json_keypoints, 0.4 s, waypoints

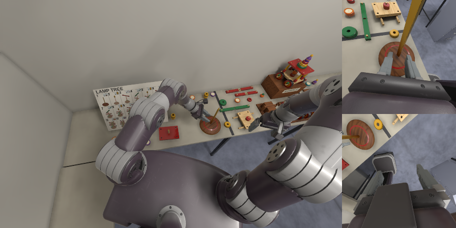R 385 -341 277, 0 0 -100, 0 -100 0, 94. L 503 -103 92, 1 -76 -64, -100 -2 1, 34. Base. Camera 9 15 914, 49 13 -86, 25 -97 0
{"right": {"points": [385.5, -341.3, 396.6, 385.2, -284.1, 276.7, 385.2, -398.1, 276.5]}, "left": {"points": [501.3, -11.4, 169.1, 475.4, -103.7, 92.0, 529.9, -102.6, 91.6]}, "base": [0.0, 0.0, 0.000]}

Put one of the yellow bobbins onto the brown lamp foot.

{"right": {"points": [385.0, -341.1, 396.9, 384.9, -284.1, 276.9, 384.9, -398.1, 276.9]}, "left": {"points": [501.1, -0.1, 182.0, 474.7, -92.2, 104.7, 529.2, -91.3, 104.2]}, "base": [0.1, -0.1, 0.000]}
